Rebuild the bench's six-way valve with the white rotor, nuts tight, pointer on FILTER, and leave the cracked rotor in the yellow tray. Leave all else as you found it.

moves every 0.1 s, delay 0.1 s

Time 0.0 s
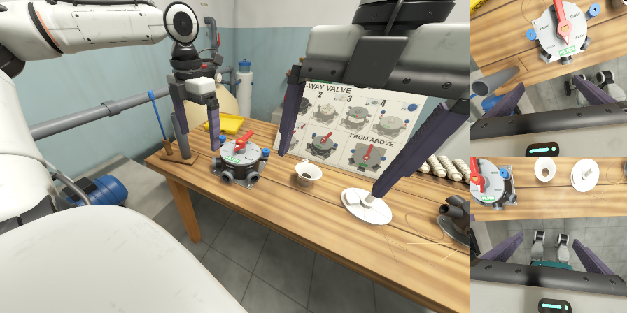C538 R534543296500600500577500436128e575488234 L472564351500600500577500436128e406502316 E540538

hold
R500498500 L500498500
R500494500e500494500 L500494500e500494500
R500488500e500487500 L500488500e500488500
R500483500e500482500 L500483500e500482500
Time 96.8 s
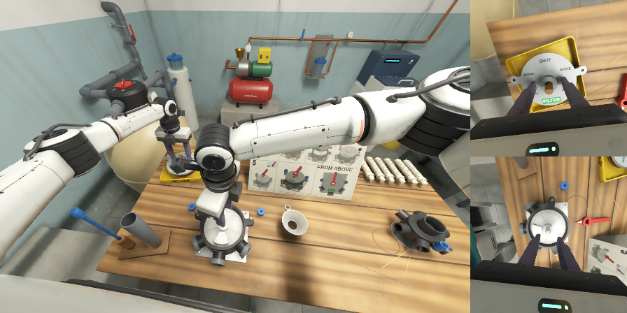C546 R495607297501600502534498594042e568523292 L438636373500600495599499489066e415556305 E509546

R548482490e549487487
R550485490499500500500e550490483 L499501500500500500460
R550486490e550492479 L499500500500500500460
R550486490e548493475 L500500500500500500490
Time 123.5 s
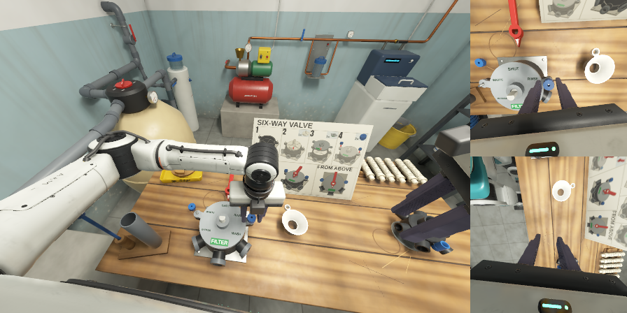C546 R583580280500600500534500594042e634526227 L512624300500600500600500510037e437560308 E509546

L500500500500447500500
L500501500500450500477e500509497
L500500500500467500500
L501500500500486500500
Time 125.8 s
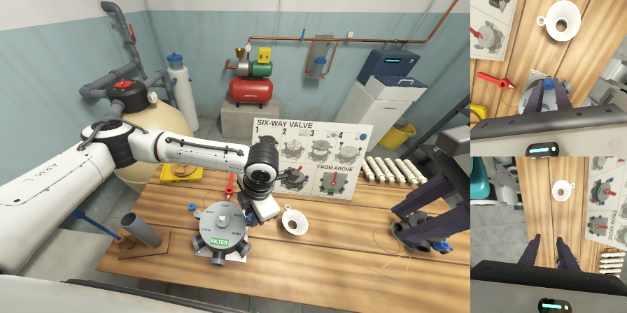C546 R583580280500600500534500594042e634526227 L512624300500600500531500405026e437553310 E509546

L500500500499554500500
L500500500499554500500e500489502
L500500500500554500500
L500500500500554500500
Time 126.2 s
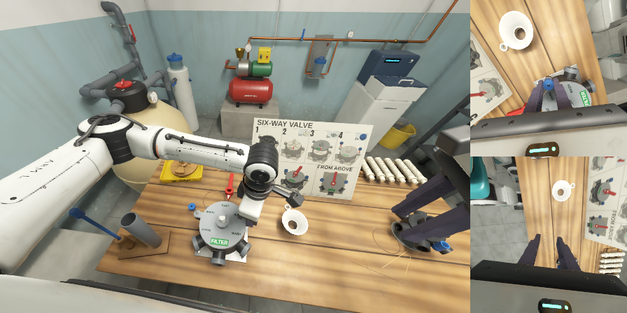C546 R583580280500600500534500594042e634526227 L512624300500600500453500412026e438549311 E509546

L500500500500554500500
L500500500500554500500
L500500500500554500500
L500500500500554500500
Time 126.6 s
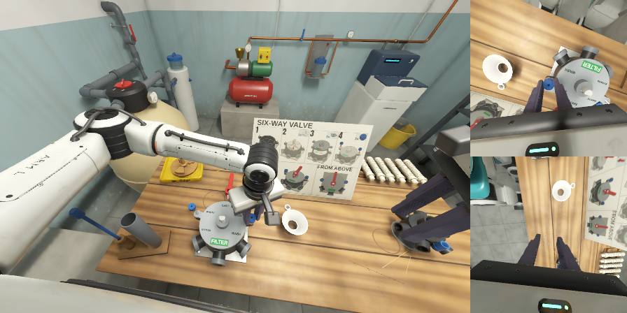C546 R583580280500600500534500594042e634526227 L512624300500600500404500474026e438547311 E509546

L500500500500554500500e502491501
L500500500500553500500
L500500500500553500500
L500500500500554500500
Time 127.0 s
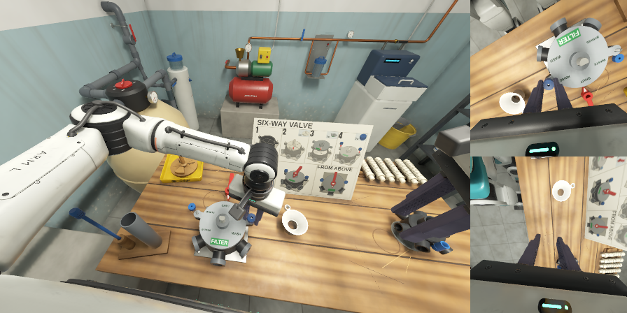C546 R583580280500600500534500594042e634526227 L512624300501600500414500552026e438544311 E509546

L500500500500550500511
L500500500500530500500
L500500500500504500500
L500500500500477500500
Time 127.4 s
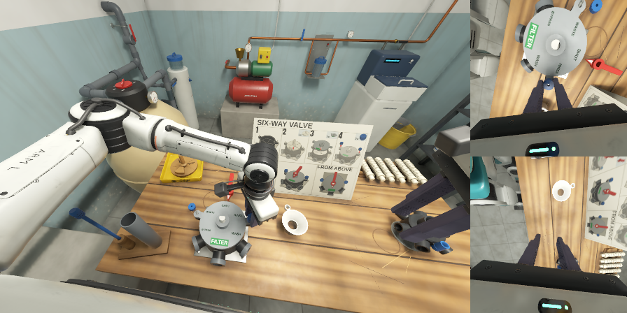C546 R583580280500600500534500594042e634526227 L512624300500600500464500593032e438543312 E509546

L500500500500457500500e499501500
L500500500500448500500
L500500500500447500500
L500500500500447500500
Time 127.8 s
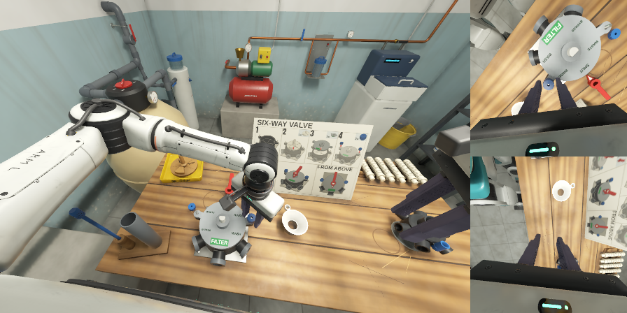C546 R583580280500600500534500594042e634526227 L512624300501600500416501554037e438545311 E509546

L500500501500447501500
L500500500500447501500e500502500
L500500500500447500500
L500500500500447500500
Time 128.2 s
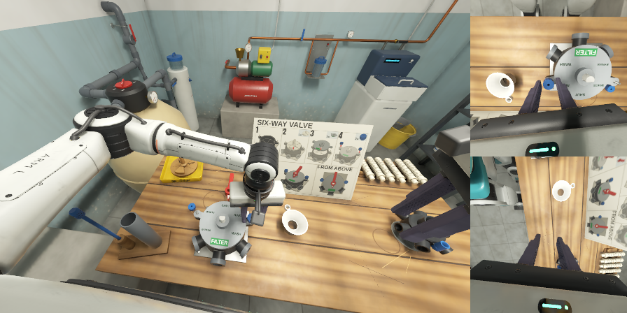C546 R583580280500600500534500594042e634526227 L512624300500600500403500477037e438547311 E509546

L500500500500447500500
L500500500500447500500
L500500500500447500500
L500500500500447500500e500505499
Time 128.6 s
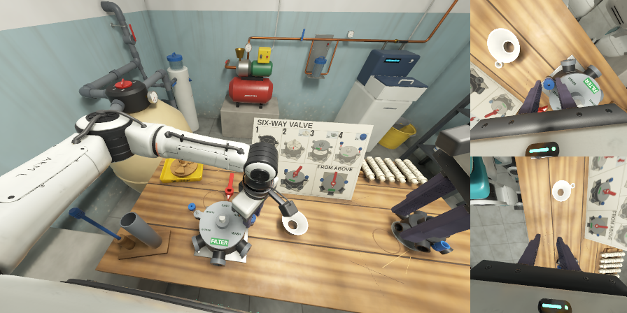C546 R583580280500600500534500594042e634526227 L512624300500600500440500420037e437549311 E509546

L500500500500447500500
L500500500500447500500
L500500500500447501500
L500500500500447501500
